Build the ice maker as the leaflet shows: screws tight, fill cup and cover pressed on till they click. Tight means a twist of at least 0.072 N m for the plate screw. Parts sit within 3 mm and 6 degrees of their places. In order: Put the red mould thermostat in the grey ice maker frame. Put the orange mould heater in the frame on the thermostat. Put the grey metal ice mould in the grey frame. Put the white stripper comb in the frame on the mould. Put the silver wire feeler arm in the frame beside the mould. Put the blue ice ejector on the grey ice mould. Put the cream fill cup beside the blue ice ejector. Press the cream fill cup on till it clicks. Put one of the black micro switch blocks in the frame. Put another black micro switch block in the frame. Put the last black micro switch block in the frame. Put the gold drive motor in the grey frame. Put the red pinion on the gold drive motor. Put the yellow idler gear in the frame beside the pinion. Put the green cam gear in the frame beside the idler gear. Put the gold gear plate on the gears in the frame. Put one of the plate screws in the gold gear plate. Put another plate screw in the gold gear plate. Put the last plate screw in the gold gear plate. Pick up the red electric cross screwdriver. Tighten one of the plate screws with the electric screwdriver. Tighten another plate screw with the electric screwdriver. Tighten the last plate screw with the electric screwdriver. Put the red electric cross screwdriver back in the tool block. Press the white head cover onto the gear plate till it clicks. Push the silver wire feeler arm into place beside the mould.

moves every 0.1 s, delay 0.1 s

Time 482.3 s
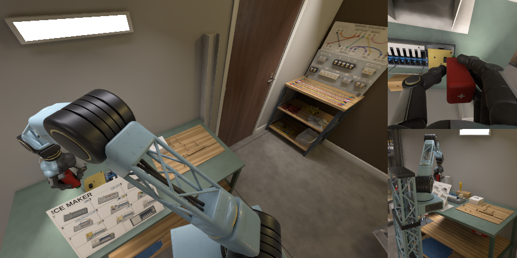C543 R350672342493600495420491440036t500476675i530519677m500536679r470519677e451550305

hold
R499504501499501499500
hold
R500505500500501500500
hold
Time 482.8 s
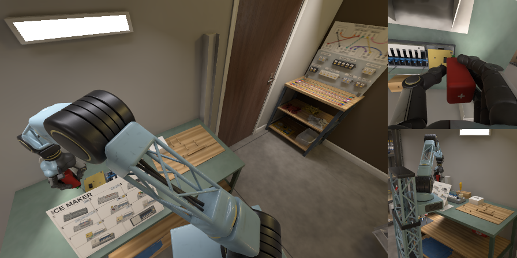C543 R350672342493600495419491442036t500476675i530519677m500536679r470519677e450550305

R501504500500501500500
hold
hold
R501505499
R501505499500501500500
